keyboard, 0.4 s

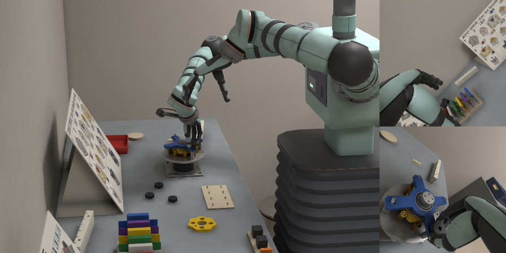R 11 742 1901, 0 100 0, 44 0 90, 20, tips 15 23 104, 18 56 105, 4 56 105. L 43 455 1465, 0 100 0, 99 0 11, 81, tips 13 10 103, 18 -89 104, 3 -90 105. Base. Camera 859, 0 34 94, 100 0 0

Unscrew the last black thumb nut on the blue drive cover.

R> a1 e10 z5 thumb 2 -24 8 index 0 17 5 middle 0 8 2
